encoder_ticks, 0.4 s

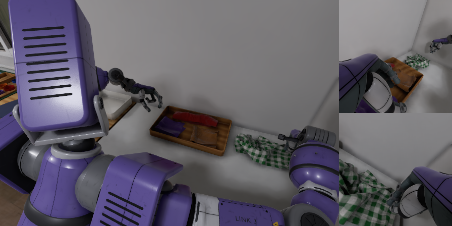R joints 78 75 -37 74 77 -53 -1, 574 -548 891, 10 -1 -99, 99 -10 10, 0, tips 15 44 123, 25 52 126, 5 51 126, -10 41 61. L joints 128 51 -97 98 133 -41 8, 520 39 986, -39 -59 -71, -82 57 -3, 40, tips 15 -19 124, 24 -74 125, 6 -75 125, -10 -40 66. Torso joints 342. Base. Camera -55 -314 1468, 71 34 -61, 41 -91 -3
2930,2897,1629,2890,2928,1444,2038,0,15,44,123,25,52,126,5,51,126,-10,41,61,3506,2623,944,3167,3559,1581,2140,40,15,-19,124,24,-74,125,6,-75,125,-10,-40,66,342,0,0,2048

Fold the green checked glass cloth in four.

2951,2864,1621,2847,2900,1428,2029,47,15,16,124,25,78,126,6,79,126,-10,40,66,3506,2623,944,3167,3559,1581,2140,40,15,-19,124,24,-74,125,6,-74,125,-10,-40,66,342,0,0,2048
